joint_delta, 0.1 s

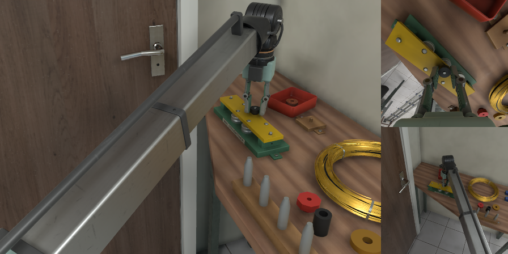R joints -36 104 271 271 0 -104 168, 833 578 65, 0 0 -100, 75 -66 0, 27. Torso joints 415. Base. Camera 355 -196 519, 31 81 -50, 93 -36 0

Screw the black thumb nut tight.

R500500500500500500497511 B500500500
